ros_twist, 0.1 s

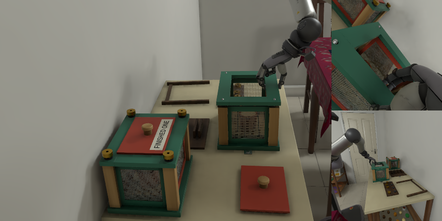R 440 -63 164, 3 -1 -100, 96 -27 3, 32, tips 13 17 104, 20 61 105, 6 62 105, -9 37 46. Base. Camera 826 1042 661, -3 -90 -44, -99 8 -9

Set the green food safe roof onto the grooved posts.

twist: {linear: {x: 0.003, y: -0.005, z: -0.016}, angular: {x: 0.00, y: 0.00, z: 0.00}}
gripper: {position: 0.017}
thumb: {thumb_x: 0.000, thumb_y: 0.000, thumb_z: 0.000}
index: {index_x: 0.000, index_y: 0.000, index_z: 0.000}
middle: {middle_x: 0.000, middle_y: 0.000, middle_z: 0.000}
ring: {ring_x: 0.000, ring_y: 0.000, ring_z: 0.000}
cmd_vel: {linear: {x: 0.000, y: 0.000}, angular: {z: 0.00}}
